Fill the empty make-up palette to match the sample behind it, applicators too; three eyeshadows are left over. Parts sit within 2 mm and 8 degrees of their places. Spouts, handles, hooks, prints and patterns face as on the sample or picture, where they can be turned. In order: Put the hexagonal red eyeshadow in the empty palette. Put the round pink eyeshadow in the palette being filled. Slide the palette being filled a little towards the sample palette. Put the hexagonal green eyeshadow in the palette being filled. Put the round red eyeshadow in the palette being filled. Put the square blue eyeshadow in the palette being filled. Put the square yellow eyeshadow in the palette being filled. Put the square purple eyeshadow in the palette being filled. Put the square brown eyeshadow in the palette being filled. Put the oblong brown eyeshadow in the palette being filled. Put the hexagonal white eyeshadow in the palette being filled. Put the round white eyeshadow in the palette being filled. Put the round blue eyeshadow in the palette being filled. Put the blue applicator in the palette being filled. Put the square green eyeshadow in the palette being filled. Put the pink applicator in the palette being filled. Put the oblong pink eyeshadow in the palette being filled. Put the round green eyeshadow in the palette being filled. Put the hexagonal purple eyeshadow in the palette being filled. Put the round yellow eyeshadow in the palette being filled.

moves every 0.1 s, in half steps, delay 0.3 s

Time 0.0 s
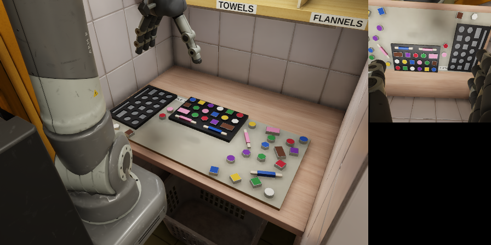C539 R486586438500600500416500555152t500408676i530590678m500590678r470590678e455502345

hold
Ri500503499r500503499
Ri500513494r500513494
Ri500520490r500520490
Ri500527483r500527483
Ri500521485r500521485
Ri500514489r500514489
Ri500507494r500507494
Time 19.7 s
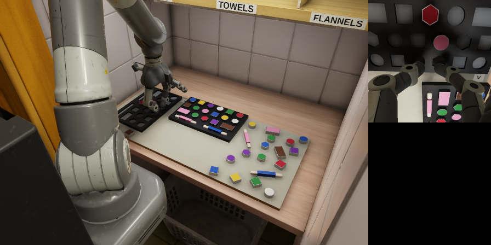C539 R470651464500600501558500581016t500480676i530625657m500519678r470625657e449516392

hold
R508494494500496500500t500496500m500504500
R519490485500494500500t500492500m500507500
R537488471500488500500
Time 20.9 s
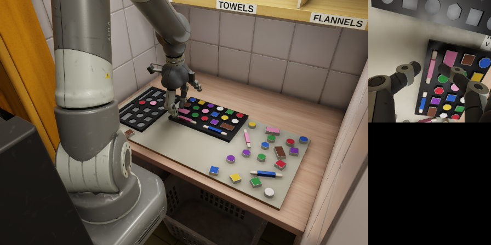C539 R493646446500600501539499592031t500472676i530625657m500526678r470625657e460510380

R585500434499480499500e522500488
R583500435499482499500
R583500435499482499500
R585502434499482499500
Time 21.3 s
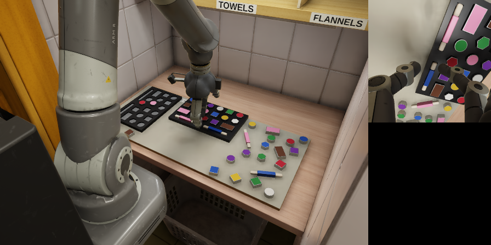C539 R512646431500600501524499597031t500472676i530625657m500526678r470625657e467509375

R585504434500482500500
R583506435500482500500
R581510435499482499500
R571512443500480497500
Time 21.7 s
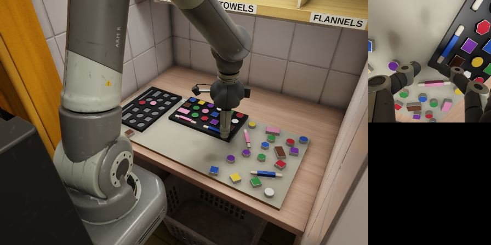C539 R531646416500600501510499599031t500472676i530625657m500526678r470625657e474510373

R559512453501482499500
R540512468500486500500
R525510482499492499500
R510506492
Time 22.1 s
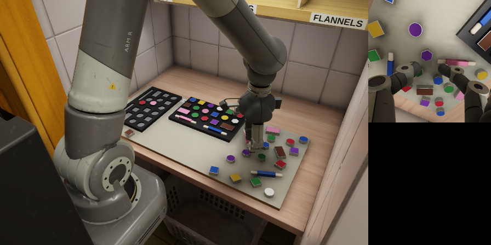C539 R548649403500600502495498600031t500472676i530625657m500526678r470625657e484512373

hold
R500500500500500500500
hold
R500500500
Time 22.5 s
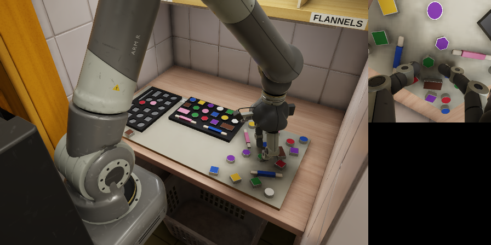C539 R553650400500600501490499600031t500472676i530625657m500526678r470625657e486513373

R499502499
R500512500
R501524499
R501528499
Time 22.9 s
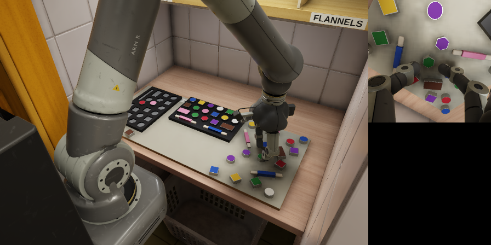C539 R553651400500600501490499599031t500472676i530625657m500526678r470625657e486513373

R500522500t500505500m500496500
R500512500m500495500
R500506500t500505500m500495500
Rt500505500m500495500
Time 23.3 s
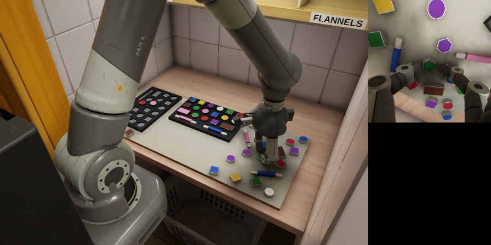C539 R553656399500600501490499600030t500472676i530625657m500525678r470625657e489515375

Rt500505500m500498500
Rt500502499i500499501m500496499r500499501
R499500501t500502499i500496504m500496498r500496504
R499488501t500504499i500494505m500494498r500494505
R499472501t500504499i500495504r500495504
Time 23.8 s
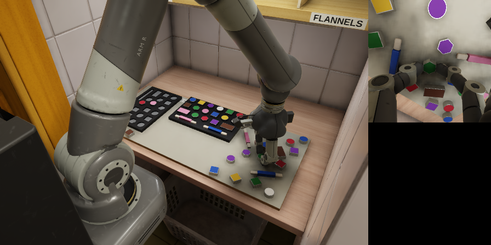C539 R553656399500600501490499600022t500477676i530625657m500521679r470625657e490516375

R492466506
R482468516500498500500
R468472533500496500500
R453478549500492500500
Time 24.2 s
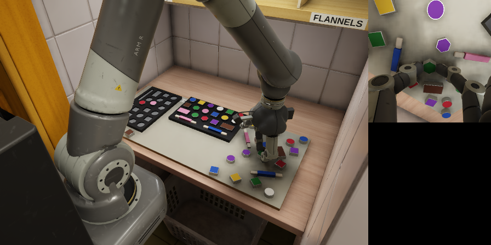C539 R553652400500600501490499599021t500477676i530615665m500521678r470615665e487514373

R438486562500492500500
R428490573500492500500
R424496577499492501500e464496519
R424500577499492501500
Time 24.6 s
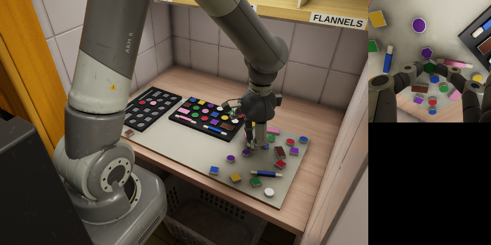C539 R542647410500600502485498599021t500477676i530614666m500521678r470614666e479511372

R424500577500490500500
R423500576500490500500
R423500576501492501500i500504497r500504497
R424500577501492501500
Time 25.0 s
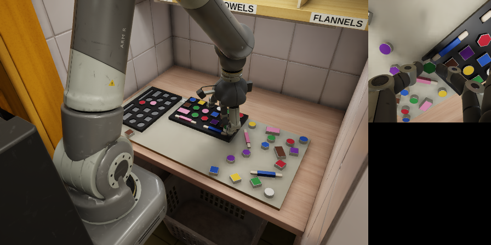C539 R525646427500600500478500598021t500477676i530614666m500521678r470614666e472510376

R424500577500492500500
R424500574500492500500
R424500577501490501500
R424500577501490501500
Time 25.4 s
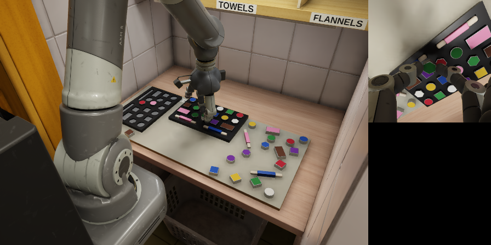C539 R508646444500600500472500596021t500477676i530617663m500521678r470617663e467512382

R424502577500492500500
R424504574500492500500
R424508574501492501500e471524544
R427510574501492501500
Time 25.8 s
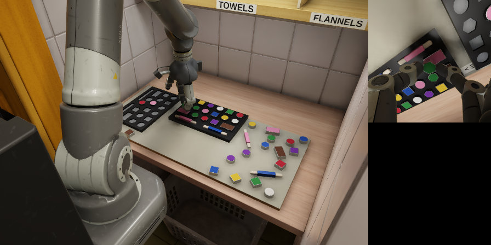C539 R490646461500600500466500594021t500477676i530618663m500521678r470618663e463515390

R434514567500490500500
R446516553500492500500
R465514536501494501500
R478512521
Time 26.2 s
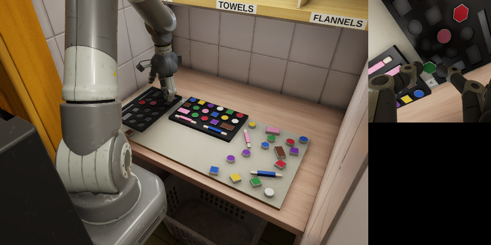C539 R474649477500600499459501591021t500477676i530618663m500521678r470618663e456521400

R491512510503498500500
R497514503
hold
R501502499
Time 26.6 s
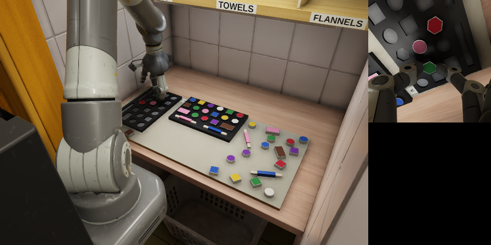C539 R468652483500600500457500590021t500477676i530618663m500521678r470618663e455525404

hold
hold
R503500500
hold
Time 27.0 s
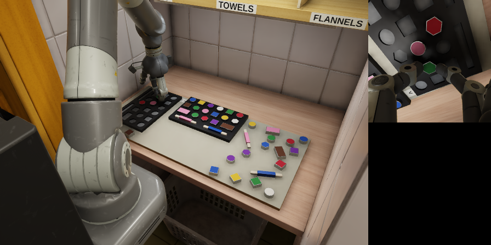C539 R468653483500600500457500590021t500477676i530618663m500521678r470618663e455525405

hold
R500502500
hold
R500502500t500503499m500497499
Rt500501500m500499500
R501500499t500499500m500501500
R501498499t500497500m500502500
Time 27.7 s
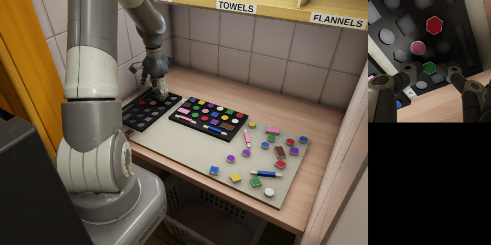C539 R468653483500600500457500590021t500477676i530618663m500521678r470618663e455525405

R500496500t500496500m500502500
R500488500
R501480499500498500500t500497500i500502498m500503500r500502498
R510478495500496500500t500497500i500504496m500504500r500504496
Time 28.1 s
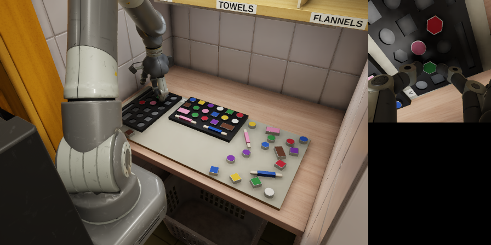C539 R469653483500600500457500590023t500476676i530618663m500522679r470618663e455525405

R521480489500494500500i500505495r500505495
R539482476500492500500i500505496r500505496
R558484463500488500500i500509492r500509492
R576490453499484501500i500508493r500508493
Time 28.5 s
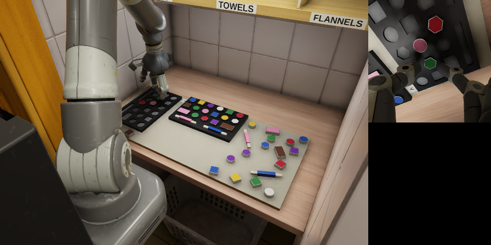C539 R470649482500600500455500589031t500472676i530617663m500526679r470617663e456523402

R587494446499484501500i500504496r500504496
R589498444500484500500
R589500444500484500500
R592500443499486499500
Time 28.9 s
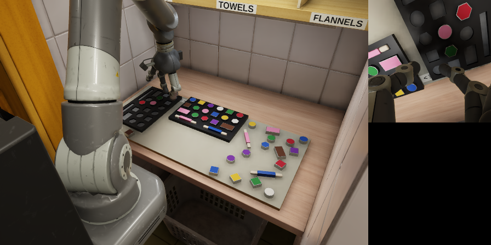C539 R484646474499600500446500584033t500471676i530624658m500527679r470624658e463519396

R592500443499486499500
R589500444500484500500
R591500445500484500500e530498482
R592500443500486500500e529500486
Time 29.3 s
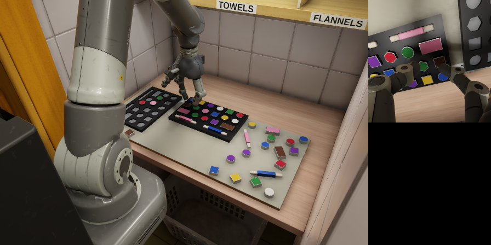C539 R505646461500600500436500577033t500471676i530624657m500527679r470624657e472517390

R589500444500486500500e535500486
R591500445499484499500e539502484
R592500443499484499500e539506484
R591500445500486500500
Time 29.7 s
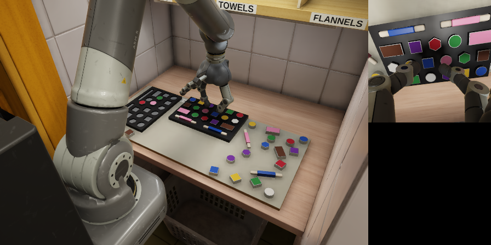C539 R525646449499600501427499568033t500471676i530625657m500527679r470625657e480516386

R591500445500486500500
R592500443500484500500
R589504444500484500500
R589506444501486499500
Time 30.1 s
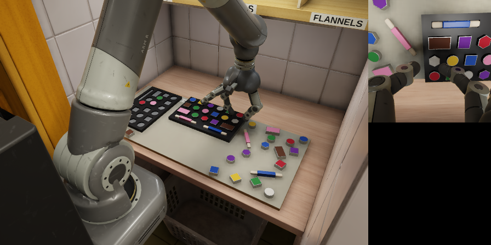C539 R546646436499600500419499559033t500471676i530625657m500527679r470625657e489518382

R590510446500486497500
R579512453499486499500
R563514460500486500500
R544512473501488499500
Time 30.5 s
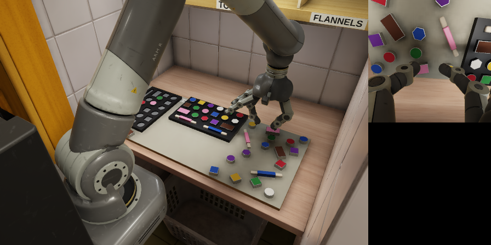C539 R566647424499600501413498549033t500471676i530625657m500527679r470625657e501523379

R526510483
R511506494499498499500
hold
R500498500
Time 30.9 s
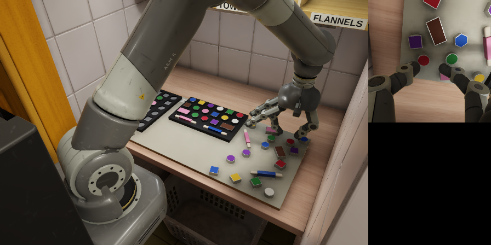C539 R579650416498600501408498540033t500471676i530625657m500527679r470625657e508527377

hold
hold
hold
R500514500
